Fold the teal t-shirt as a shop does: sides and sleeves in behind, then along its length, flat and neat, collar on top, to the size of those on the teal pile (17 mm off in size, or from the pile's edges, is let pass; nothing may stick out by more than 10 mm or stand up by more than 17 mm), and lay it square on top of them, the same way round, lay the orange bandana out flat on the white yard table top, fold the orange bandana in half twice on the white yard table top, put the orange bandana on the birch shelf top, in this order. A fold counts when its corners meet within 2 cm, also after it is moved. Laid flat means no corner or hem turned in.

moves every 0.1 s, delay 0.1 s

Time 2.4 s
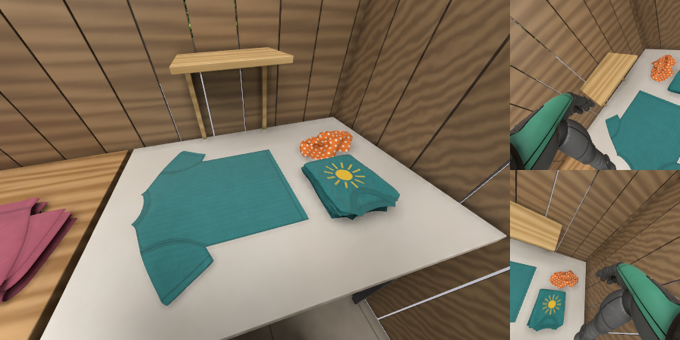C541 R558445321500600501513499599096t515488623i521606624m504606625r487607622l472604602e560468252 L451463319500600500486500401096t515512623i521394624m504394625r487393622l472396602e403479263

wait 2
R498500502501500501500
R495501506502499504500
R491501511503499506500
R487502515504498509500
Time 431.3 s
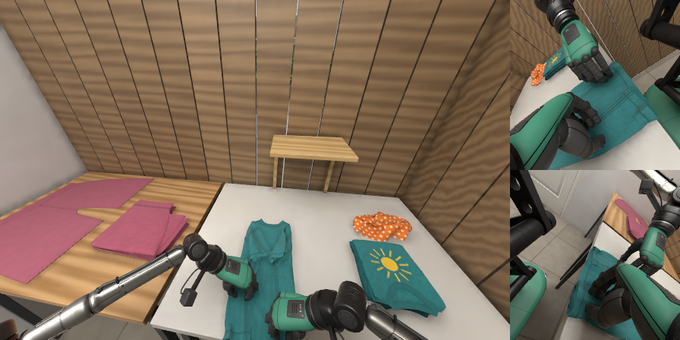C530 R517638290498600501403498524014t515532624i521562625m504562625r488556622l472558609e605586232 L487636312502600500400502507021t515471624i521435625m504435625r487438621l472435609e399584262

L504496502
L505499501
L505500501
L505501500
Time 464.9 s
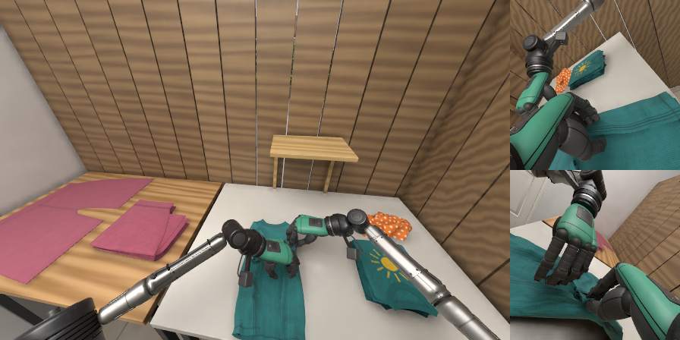C530 R531622344464593511411462527000t515537625i521550626m506550626r487547622l472549609e592584255 L520626320515599500402515491030t515475625i521431625m504431625r487430622l472428609e419590273

L506513498501509499500
L504513499501508499500
L503512500500507499500
L502512500500506499500
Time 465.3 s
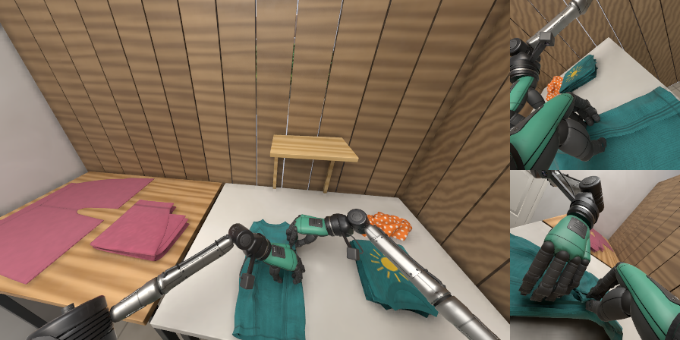C530 R531622344464593511411462527000t515537625i521550626m506550626r487547622l472549609e592584255 L523631319517599499401517503030t515475625i521431625m504431625r487430622l472428609e423591274

L500509500500504500500
L500507500500503500500
hold
hold
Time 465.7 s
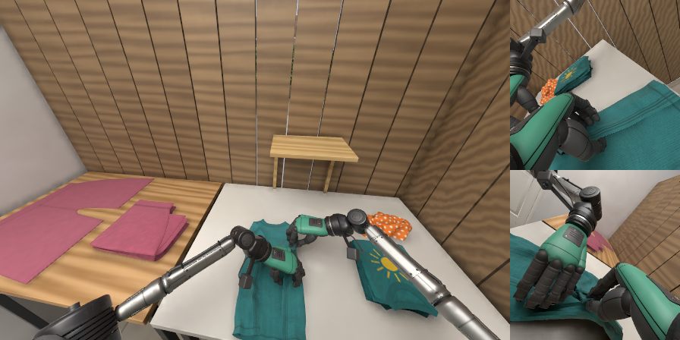C530 R531622344464593511411462527000t515537625i521550626m506550626r487547622l472549609e592584255 L523635319517598498402517508030t515475625i521431625m504431625r487430622l472428609e424592274

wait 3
L499501500t500495500i500504500m500503500r500504500l500504500
Lt500494500i500505500m500505500r500505500l500505500
L498501500t500494500i500505500r500505500l500505500
L498501500t500495500i500506500m500505500r500505500l500505500
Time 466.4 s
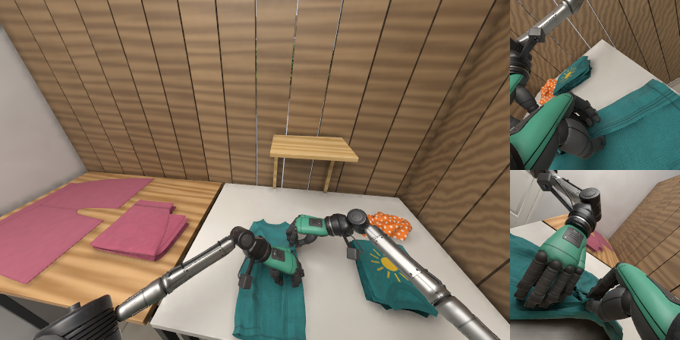C530 R531622344464593511411462527000t515537625i521550626m506550626r487547622l472549609e592584255 L523635319517598498402517508022t515471625i521435626m504434625r487434622l472432609e425592274

L498501500t500495500i500505500m500505500r500505500l500505500
L499501500t500495500i500506500m500505500r500505500l500505500
Lt500495500i500506500m500505500r500505500l501505500
Lt500495500i500506500m500505500r500505500l501505500
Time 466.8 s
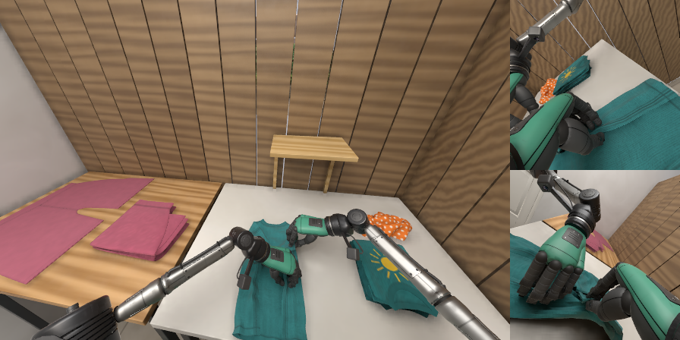C530 R531622344464593511411462527000t515537625i521550626m506550626r487547622l472549609e592584255 L522636319517598498402517508010t515465625i521441626m504440625r487440622l472438609e424592274

Lt500495500i500506500m500505500r500506500l500505500
Lt500495500i500506500m500505500r500506500l500505500
Lt500494500i500506499m500505500r500506500l500505500
Lt500493499i500507498m500505500r500506500l500505500
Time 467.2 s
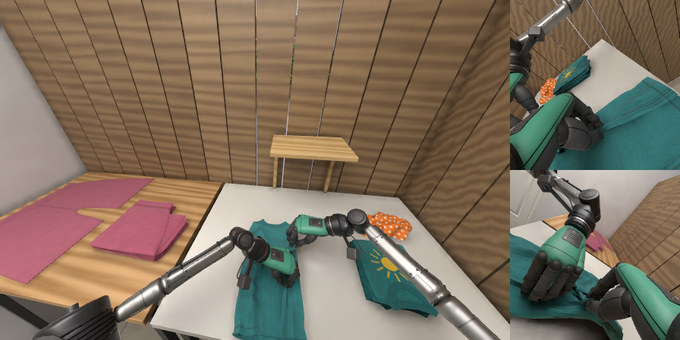C530 R531622344464593511411462527000t515537625i521550626m506550626r487547622l472549609e592584255 L522636319517598498402517508000t515461625i521447626m504446625r487447622l472444609e424592274

Lt500492499m500506500r500505500l500505500
Lt500495498i500504498m500502499l500504500
L499500500t502480493i498512496m501505497
Lt504466484i497520491m501509494
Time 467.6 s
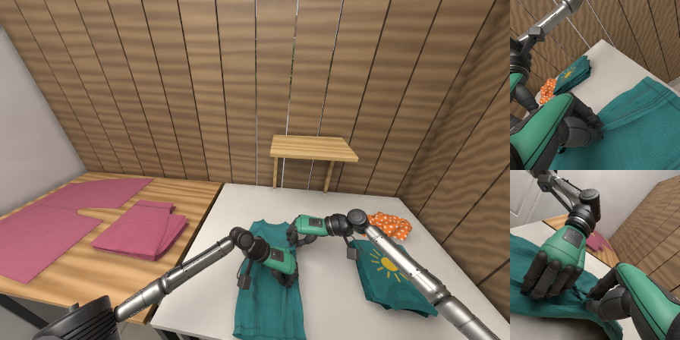C530 R531622344464593511411462527000t515537625i521550626m506550626r487547622l472549609e592584255 L522636319517598498402517508000t515461626i522447626m503449626r487452622l472450609e424592274

Lt506457476i497525488m501512493
Li497525488
Lt505460477m503510495
L500499500
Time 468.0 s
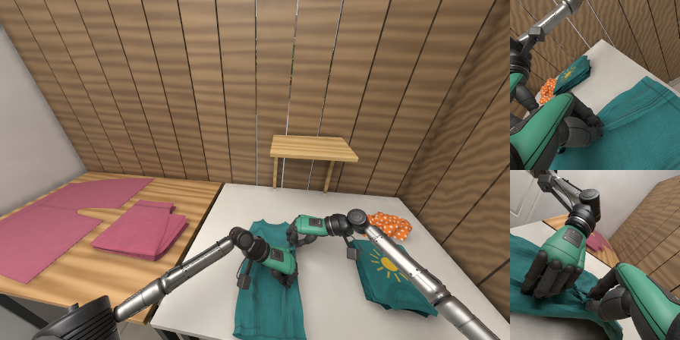C530 R531622344464593511411462527000t515537625i521550626m506550626r487547622l472549609e592584255 L522636319517598498402517509000t515457625i522447626m502451624r487453622l472451609e424592274

L499497500
L499495500
L498493500
L497491500
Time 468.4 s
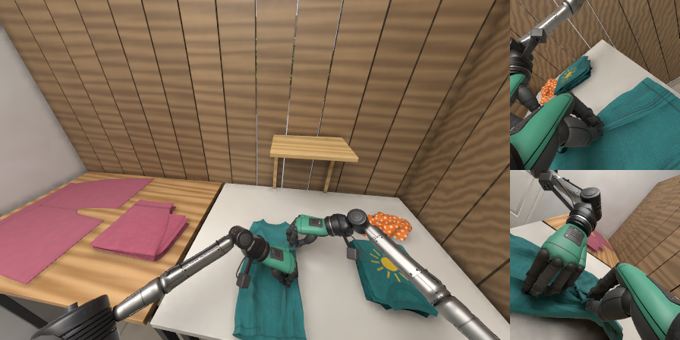C530 R531622344464593511411462527000t515537625i521550626m506550626r487547622l472549609e592584255 L522634320517598498402517508000t516457625i523447626m506450625r487452622l472451609e424591274

L497490500
L497491500
L498493501
L499495501
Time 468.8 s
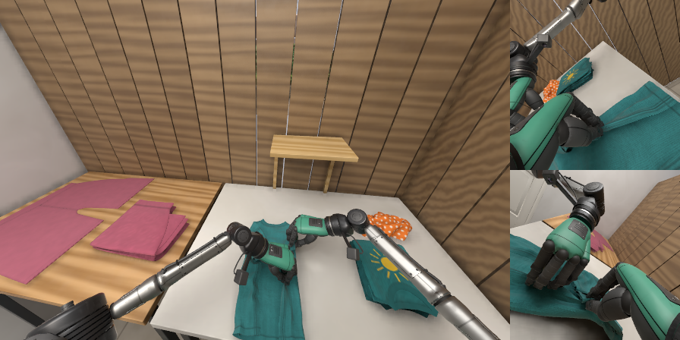C530 R531622344464593511411462527000t515537625i521550626m506550626r487547622l472549609e592584255 L520631320517599498402517509000t516457625i523447626m506450625r487453622l472451609e422591275

hold
hold
hold
R498501500500500499500 L498500500
R495502501499500498500 L496500500
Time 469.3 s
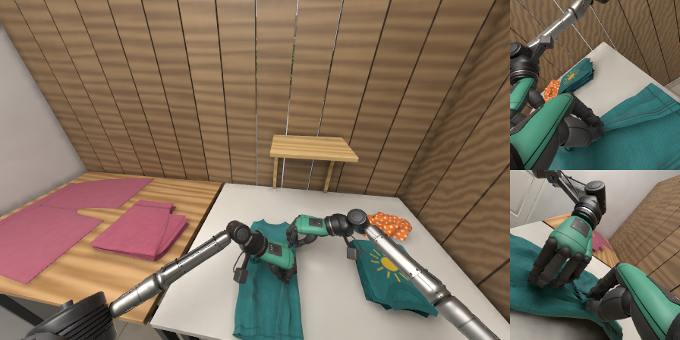C530 R531622344464593511411462527000t515537625i521550626m506550626r487547622l472549609e592584255 L520630320517598498402517508000t516457625i522447626m506450625r487453622l472451609e422590275

R491503501499500497500 L493500500
R489504501499500497500 L491501501
R488506501499500496500 L490502501
R488508501499500496500 L491502501
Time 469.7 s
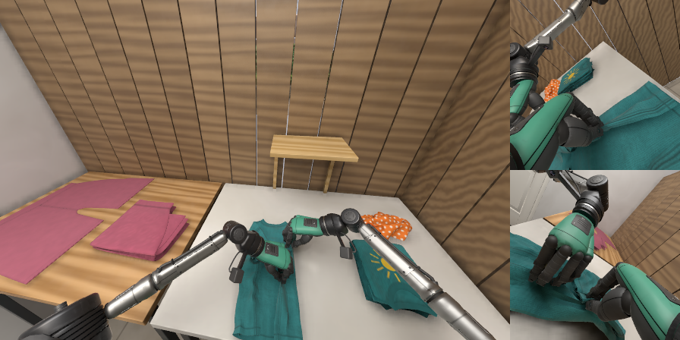C530 R528624345468594510410466527000t515537625i521550626m506550626r487547622l472549609e591584257 L517630320517598498402517508000t516457625i522448626m506450625r487453622l472451609e420590274

R489509500499500496500 L492503500
R491510500499500496500 L493503500
R492511500499500495500e497498506 L493505501
R492511500499500495500 L494506501
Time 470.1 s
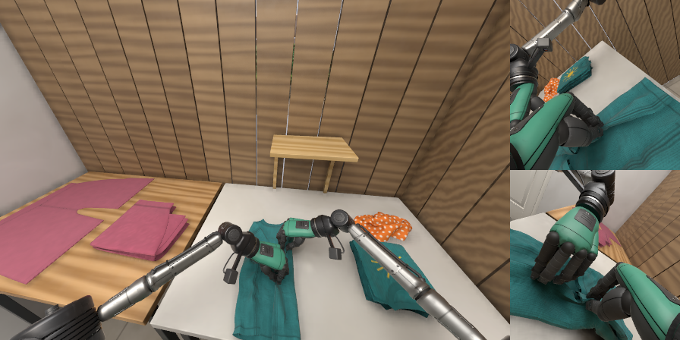C530 R524628345473596508408472528000t515537625i521550626m506550626r487547622l472549609e588584259 L514632320517598498402517508000t516457625i522448626m506450625r487453622l472451609e418590273

R493512500499500496500 L494508501
R494511499499500497500 L495508500
R496509499499500497500 L497507500
R497506499 L498505500
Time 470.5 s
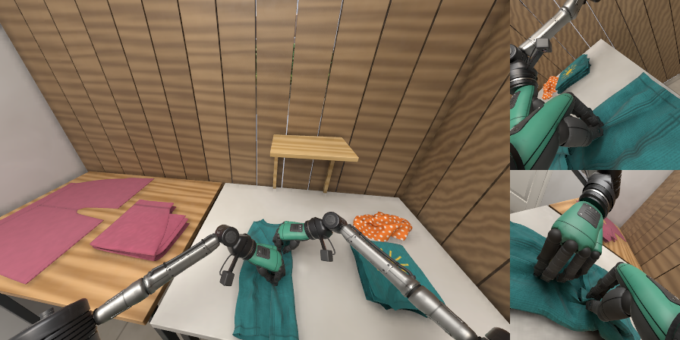C530 R521632345479597507407478528000t515537625i521550626m506550626r487547622l472549609e586584261 L512635320517598498402517508000t516457625i522448626m506450625r487453622l472451609e417590272

R499503500500500499500
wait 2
R500500500
hold
L500501500500499500500t504465481i497522490m499508495r500499500l500499500
L499500500500497500500t501484492i498508496m498499498r500492500l499495500
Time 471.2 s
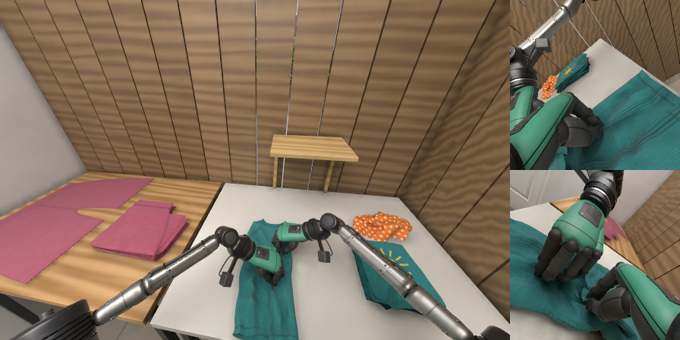C530 R521634345480598506406479528000t515537625i521550626m506550626r487547622l472549609e586584261 L512636321517598498402517508000t516457625i522448626m506450625r487453622l472451609e417590272

L499500500500495501500t499508499i499492499m498488500r500485500l499485500
L498500500500495501500t499517500i500488499m499488500r500483500l500483500
L497500500499495501500t499519501i499487499m499485501r501489500
L496500500499495500500t500513501i500491500m500492501r500494500l501493500
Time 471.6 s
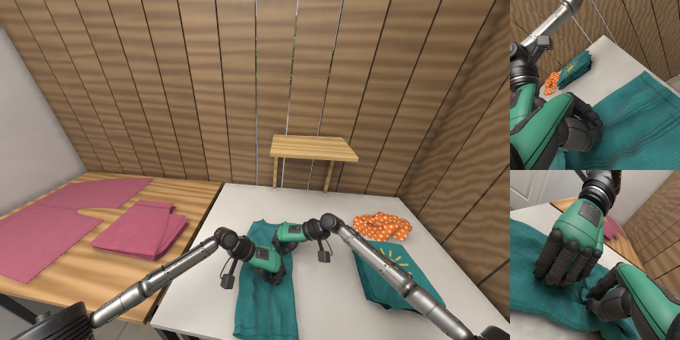C530 R521634345480598506406479528000t515537625i521550626m506550626r487547622l472549609e586584261 L511636321516599499401517503006t515462624i521441625m504441625r487439622l471438610e416590271

L497499500500495500500t500504500i500497500
L497500500500495501500i500501500
L496499501500495501500t500499500
L494499501499495501500m500501500
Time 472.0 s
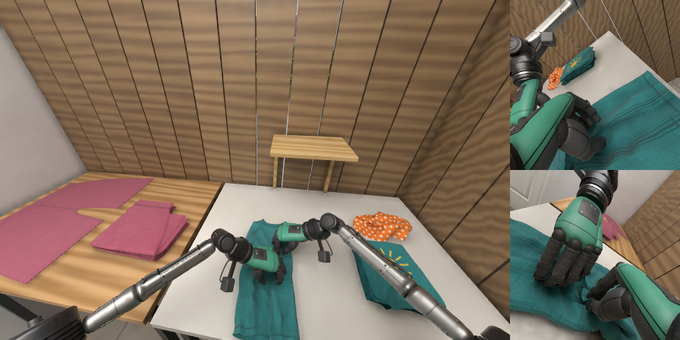C530 R521634345480598506406479528000t515537625i521550626m506550626r487547622l472549609e586584261 L510636321516599500401516496026t515474624i521433625m504433626r487433622l472431609e414590269

L493499501499495501500
L493498501500495501500
L492496502500495501500
L491493503500495501500
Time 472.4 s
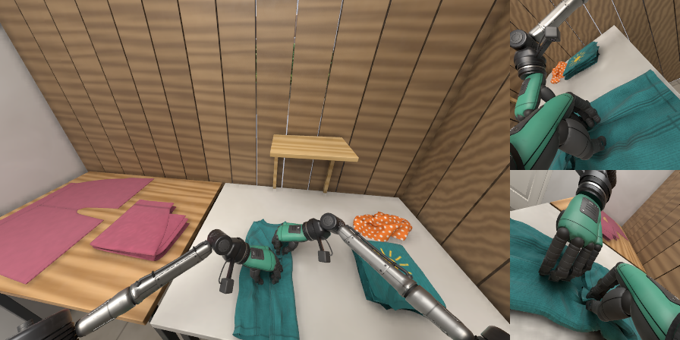C530 R521634345480598506406479528000t515537625i521550626m506550626r487547622l472549609e586584261 L507635321515599500402515489024t515473625i521434625m504434626r487433622l472431609e412590268

L489491504499494500500
L489488506499495500500
L487486508499495501500
L487484509500495501500
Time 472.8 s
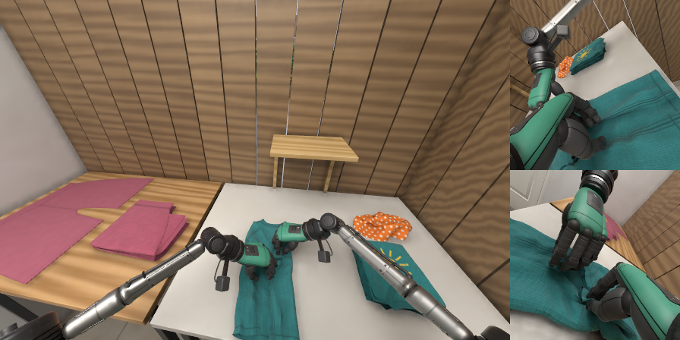C530 R521634345480598506406479528000t515537625i521550626m506550626r487547622l472549609e586584261 L503632323514599500403514481024t515473625i521434625m504434626r487433622l472431609e408588267

L487485509500495501500
L487486510499495501500
L487487512499495501500
L486488514499495501500
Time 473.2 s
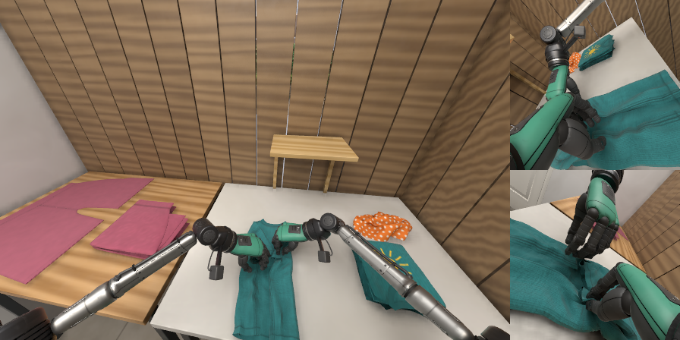C530 R521634345480598506406479528000t515537625i521550626m506550626r487547622l472549609e586584261 L498626327513599500404512475024t515473625i521434625m504434626r487433622l472431609e405586267

L486489516500495501500
L487490516500495501500
L489491515500496500500
L491493513500497500500
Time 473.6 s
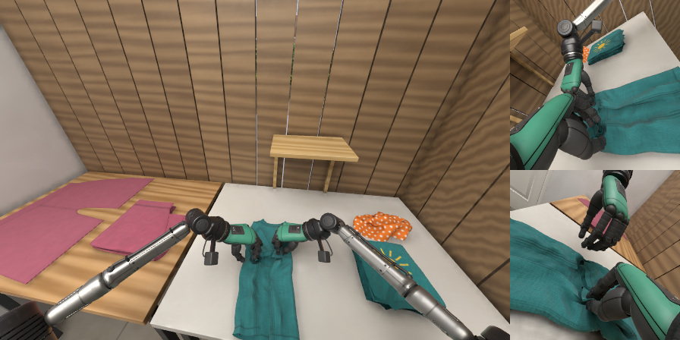C530 R521634345480598506406479528000t515537625i521550626m506550626r487547622l472549609e586584261 L492621333512599501406511468024t515473625i521434625m504434626r487433622l472431609e403583268

L493494511500498500500
L494495509500498501500
L496497506
hold
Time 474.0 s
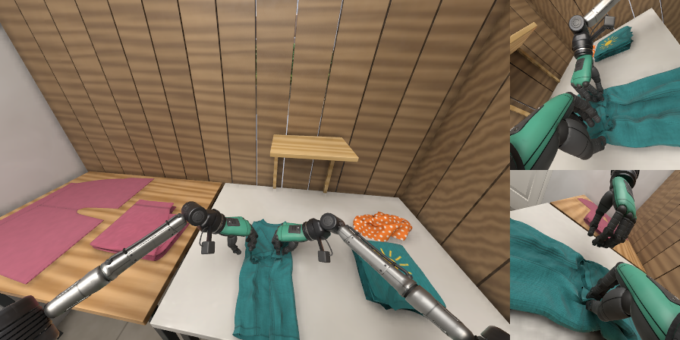C530 R521634345480598506406479528000t515537625i521550626m506550626r487547622l472549609e586584261 L489619337511599501407511464024t515473625i521434625m504434626r487433622l472431609e403582270

hold
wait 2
R499500500499501500500 L499499501
R498501500499503499500t503531485i498486493m499495495r500504500l499505501 L498499502
R497501501499504499500t501509495i500502499m498508499r500513501l499511501 L496499503500499500500
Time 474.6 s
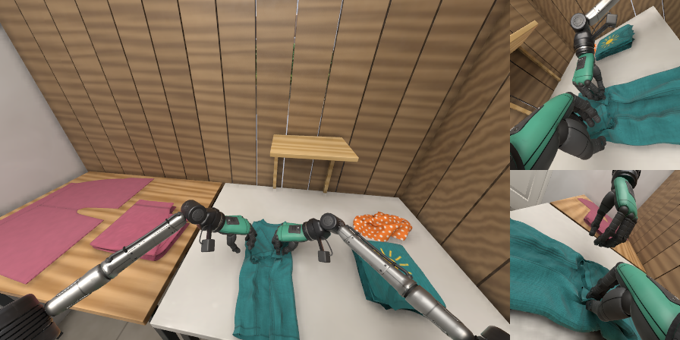C530 R521634345480598506407479529000t515537625i521550626m506550626r487547622l472549609e586584261 L488619338511599501407510464024t515473625i521434625m504434626r487433622l472431609e403582270

R497500501500504499500t500492499i501514500m499515500r500516500l500516500 L496500503
R496500501500503500500t502488500i503513499m500514500 L495500504500499500500
R496500500499503500500t501485501i502514499m500510500r500509499l501506499 L494499505500499500500
R495500501499504500500t500493501i501506500m500504500r500505500l500505500 L493499506
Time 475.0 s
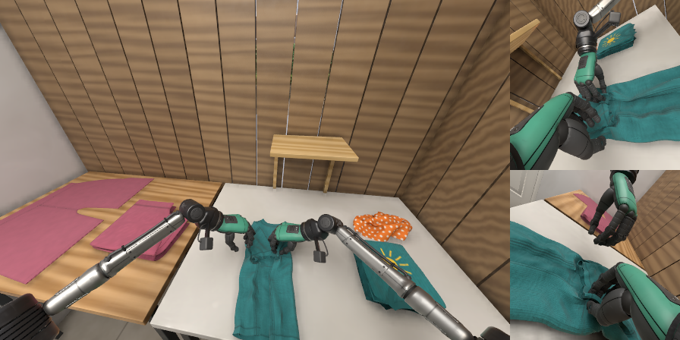C530 R520634345481598506408480534014t515533624i521561625m504563626r487562622l472564610e586584261 L487619339511599501408510463024t515473625i521434625m504434626r487433622l472431609e403582270

R495499502499504499500i500501501m500501500l500504500 L493499506500499500500
R493500502500503499500m500499500 L493499506500498500500
R492500503500503499500 L493498506
R490500504499504500500t500501500 L493499506500499500500
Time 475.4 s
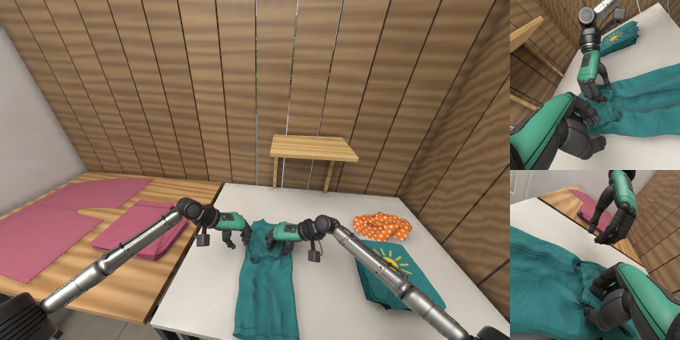C530 R518634346483598506410482539026t515526625i521567626m504567625r487567622l472569609e585585261 L484618342511599501408510461024t515473625i521434625m504434626r487433622l472431609e402581270

R490499505499504500500 L492499506500499500500
R490499505500504499500 L492499506
R490499505500503499500t500501500 L493499505500498500500
R489499506500503499500 L494499505
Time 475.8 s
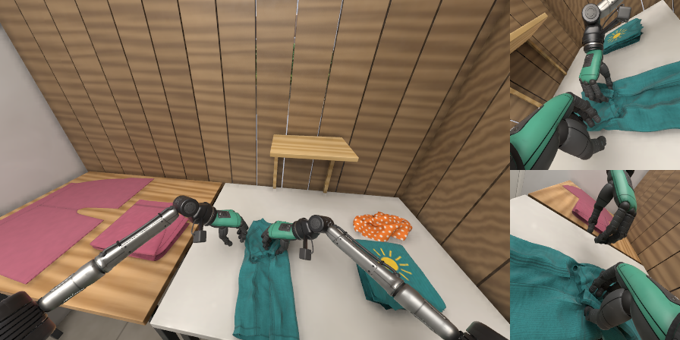C530 R514634347484598506412483544025t515527625i521566626m504566625r487567622l472569609e582585263 L481618344511599501409511460024t515473625i521434625m504434626r487433622l472431609e401580270

R489499506499504500500 L494499505
R492499506499504500500t500501500 L494498505500499500500
R494498505499504500500 L495499504
R498495503500503499500t500501499 L496499503500499500500
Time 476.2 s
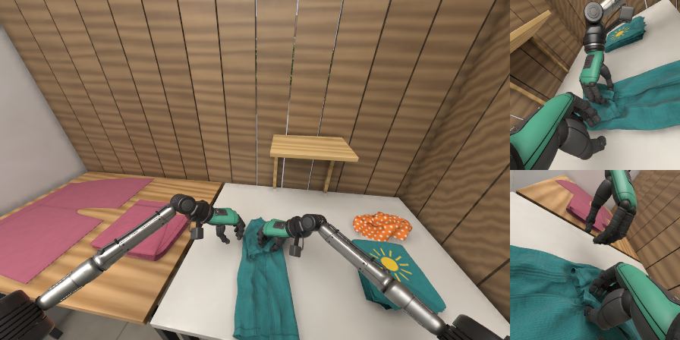C530 R510634350484599506414484548024t515527625i521566626m504566625r487567622l472569609e579585265 L478618346511599501410510458024t515473625i521434625m504434626r487433622l472431609e401580271

R500491502500503499500 L497499502
R501487501500504499500 L499499501
R501485501499504499500
R501484501499504499500t500499501
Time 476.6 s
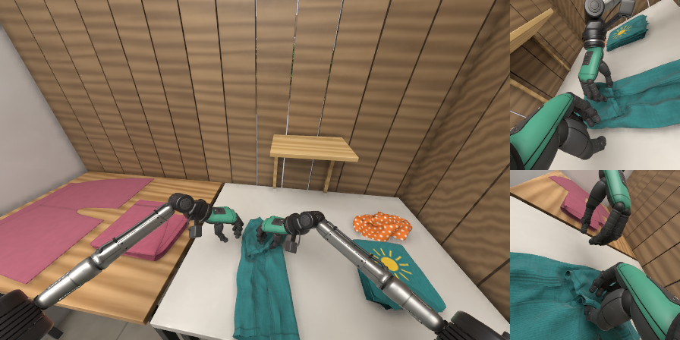C530 R509631351486599506416485552023t515528624i521566626m504566625r487567622l472569609e580584265 L477617347511599501410510458024t515473625i521434625m504434626r487433622l472431609e401579271

R502485501499503500500 L500500500
R503487500500503500500
R505489499499504499500
R508490498499504499500
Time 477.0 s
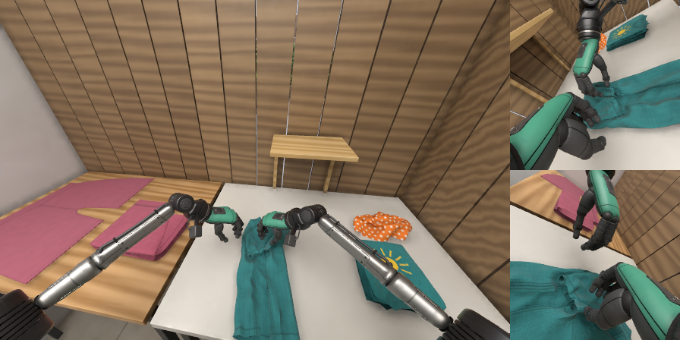C530 R510625351487599506419486557024t515527625i521566626m504566625r487567622l472569609e581583266 L477618347511599501410510458024t515473625i521434625m504434626r487433622l472431609e401579271

R511491497499503499500
R513492497499503500500
R515491496499504500500e514495495
R518492496499504500500
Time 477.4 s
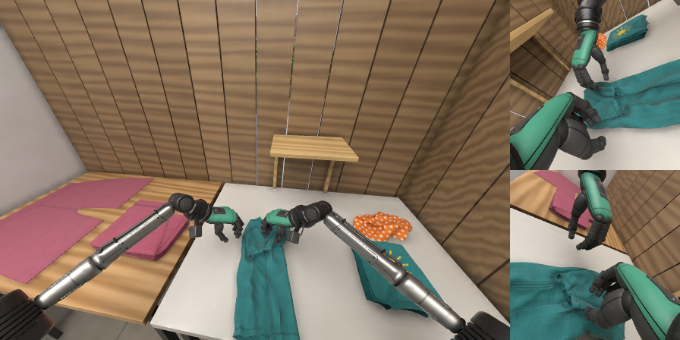C530 R514621350488599505422487561024t515527625i521566626m504566625r487567622l472569609e585582264 L477617347511599501410511458024t515473625i521434625m504434626r487433622l472431609e401579271

R519492496500503499500
R518495495499502499500
R517495496499502499500
R516496496499503500500
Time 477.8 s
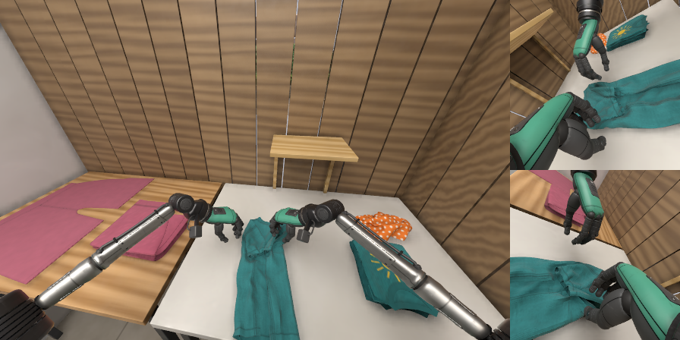C530 R521618349489599505424488564024t515527625i521566626m504566625r487567622l472569609e591580262 L477618347511599501410510458024t515473625i521434625m504434626r487433622l472431609e401579271

R515496496
R513497496500502500500
R512498497
R509498498500501499500
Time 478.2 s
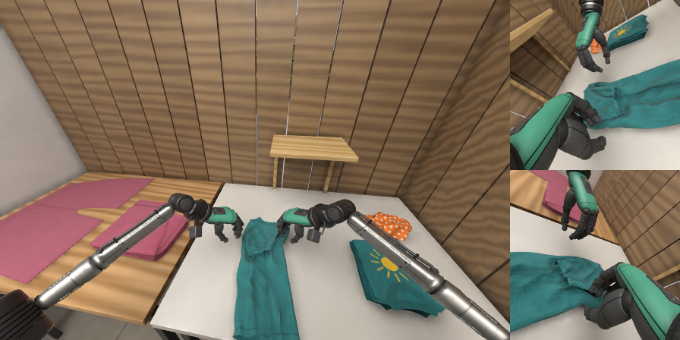C530 R528617347489599505427489567024t515527625i521566626m504566625r487567622l472569609e595579259 L477618347511599501410510458024t515473625i521434625m504434626r487433622l472431609e401579271

R507499499
R504499499500501500500
hold
hold
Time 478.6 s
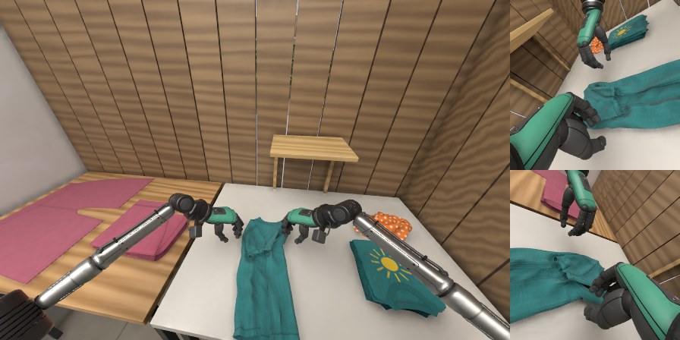C530 R531616346490599505427489568024t515527625i521566626m504566625r487567622l472569609e597579257 L477618347511599501410510458024t515473625i521434625m504434626r487433622l472431609e401579271

hold
R500500503499501500500t500499500i500502500m500502500r500501500l500501500 L501500503500498500500t500501500i500499500m500498500r500498500l500498500
R500500506499503500500 L503500507499497500500
R501500510499505501500m500501500r500501500 L505500511499495500500
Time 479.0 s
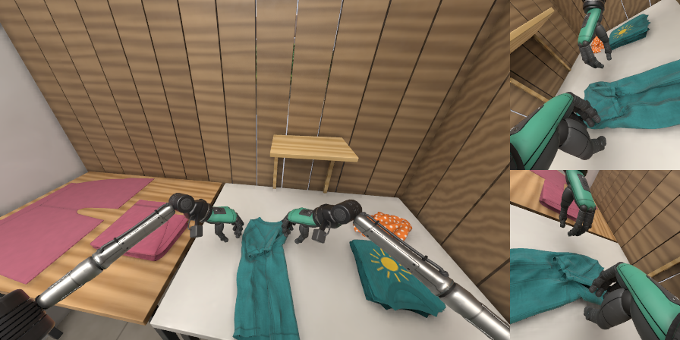C530 R531616347490599505428489569026t515527625i521567626m504567625r487567622l472569609e596579258 L478618348511599501411511456025t515473625i521433625m504433626r487432622l472430609e401580271

R502501513499507501500 L506500515498493500500i500499500
R502501516498510501500 L507501519498490499500
R501503519497511501500 L508502522498489499500
R502504520497512501500 L510503523498488499500
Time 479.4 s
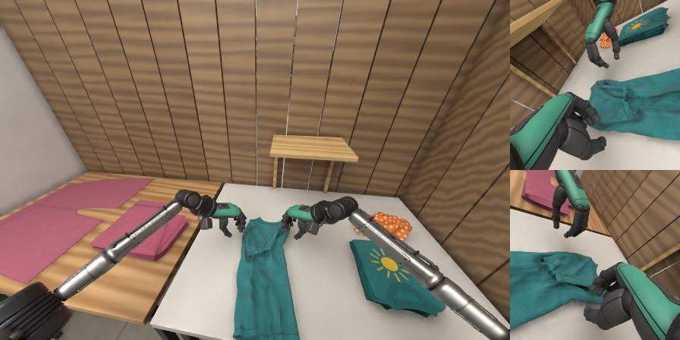C530 R531617353489599503437490577027t515526625i521568626m504568625r487568622l472570609e594579260 L480618355512599500416510446027t515474625i521432625m504432626r487431622l472429609e405580274

R502505521498513501500 L510503523497487500500
R502506520498513502500 L510504523497487500500
R502506519498513502500 L510504523498487499500
R502506519498513502500 L511506522498487499500
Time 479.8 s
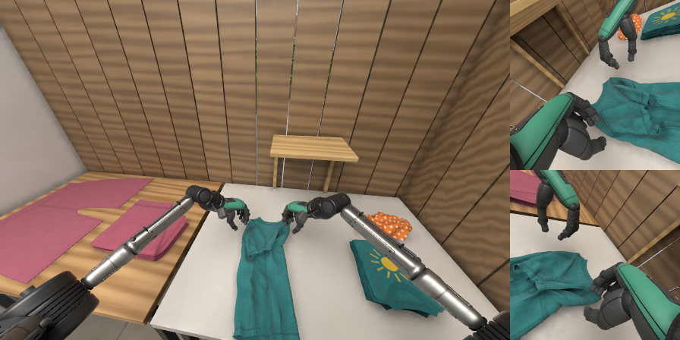C530 R532619361487599501451492587027t515526625i521568626m504568625r487568622l472570609e589579264 L484620364513599497427507432027t515474625i521432626m504432626r487431622l472429609e412581279

R502507519498513501500 L511506521498487499500
R501508518498513501500 L510506520497487500500
R501509516498513501500 L510506520497487500500
R501510516498513501500 L510508519498487499500
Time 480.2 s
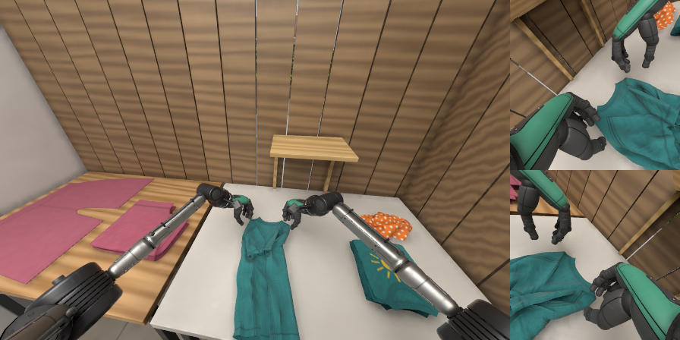C530 R532622368485599501468495595027t515526625i521568626m504568625r487568622l472570609e583579268 L488622372515599495440505420027t515474625i521432626m504432626r487431622l472429609e421582284

R501510516498513502500 L510510518498487499500
R500511515498513502500 L510512516498487500500
R500513513497512501500 L509513515498488500500
R501513511498510501500 L508514512498489500500
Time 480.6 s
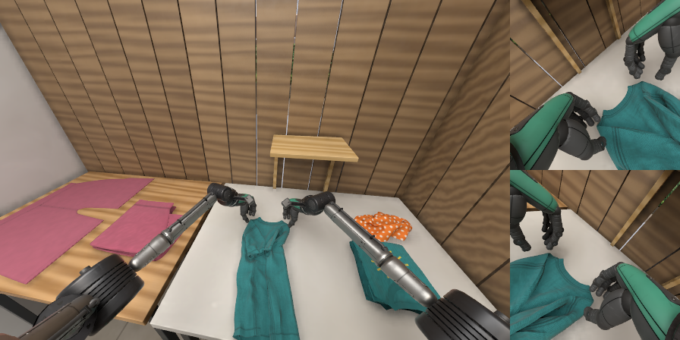C530 R533627374482598500486497599027t515526625i521568626m504568625r487568622l472570609e577579271 L492627379516598494456502410027t515474625i521432626m504432626r487431622l472429609e429581288

R501511509499508501500 L507511511499491499500
R501508506499507500500 L505509507499494500500
R499506504499505500500 L504506505500496500500
L501503502500497500500
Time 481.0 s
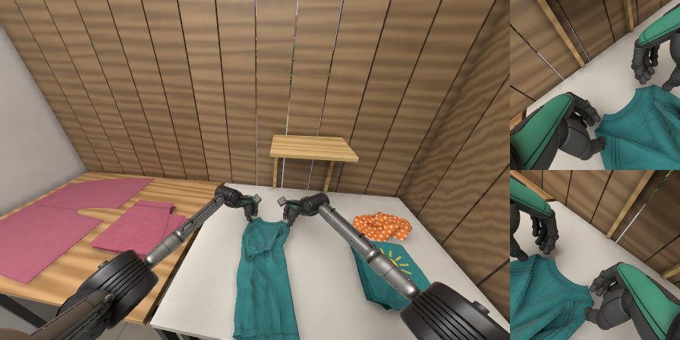C530 R533631378481598499497500600027t515526625i521568626m504568625r487568622l472570609e572578274 L495631383518598494466500406027t515474625i521432626m504432626r487431622l472429609e436581290

R500501500 L501501500
L500500500
hold
hold
R500504500 L499503500
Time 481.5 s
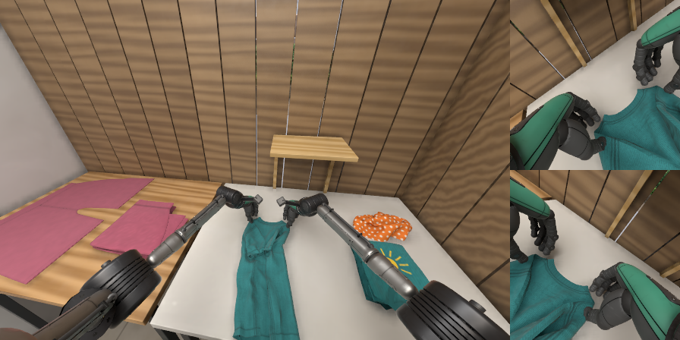C530 R533632378481598500498500600027t515526625i521568626m504568625r487568622l472570609e571578274 L495632384518598494468500405027t515474625i521432626m504432626r487431622l472429609e437580290

R499507500 L499507500
R499509500 L499510500
R499509500 L500509501
R499509501 L499509501
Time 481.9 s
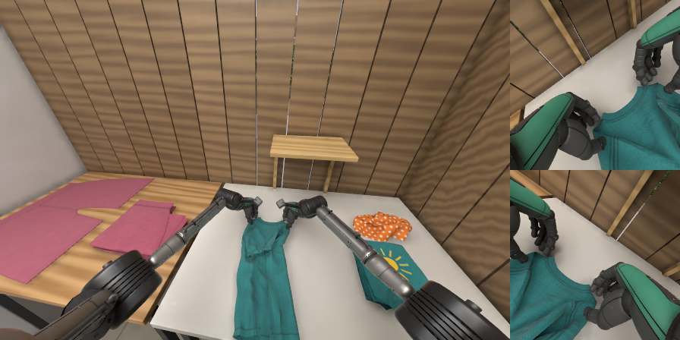C530 R533635378481598500498500600027t515526625i521568626m504568625r487568622l472570609e570578274 L495635384518598494468500405027t515474625i521432626m504432626r487431622l472429609e438581290

R500508501 L499507501
R500505500 L499506500
R500504500 L500504500
hold
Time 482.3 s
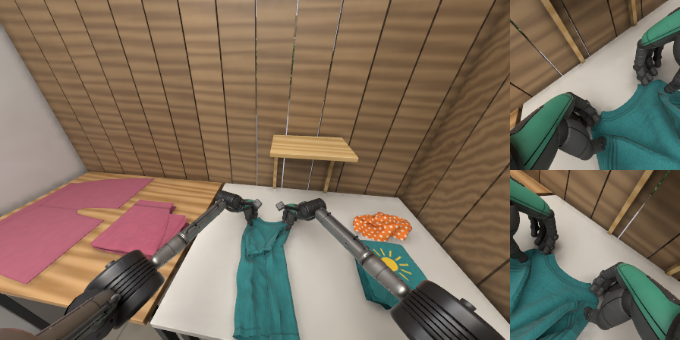C530 R532637379481598500498500600027t515526625i521568626m504568625r487568622l472570609e568578275 L495637385518598494468500405027t516474624i521432626m504432626r487431622l472429609e439581290

Lt499501500
hold
Rt500500499
hold
R500503499t500506500i500493500m500495500r500495500l500495500 Lt499495500i500505500m500506500r500506500l500505500
R500503498499500500500t500504500 L499504499499500500500
R500503498498500500500t500504500i500493499m500495500r500495500l500494500 L499504498498501501500t500495500i500506500m500506500r500506500l500505500
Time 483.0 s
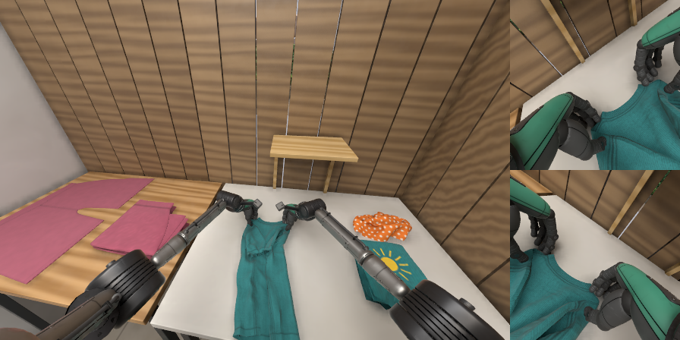C530 R532637379481598500498500600022t515528624i521565626m504565625r487566622l472567609e568578275 L495637385518598494468500405024t515473625i521434626m504435626r487434622l472432610e439581290

R500503498498500500500t500505500i500493499m500495500r500495500l500494500 L499504498498501501500t500495500i500506500m500506500r500506500l500506500
R500503499498500500500t500504500i500494500m500495500r500495500l500494500 L500504498498500501500t499495500i500506500m500506500r500506500l500506500
R500503498498500500500t500504500m500495500r500494500l500494500 L499504498498500501500t499495500i500506500m500506500r500506499l500506500
R500504497497500500500t500505500i500495500m500495500r500494500l500494500 L499504497498500501500t499494500i500507500m500506500r500506499l500506500
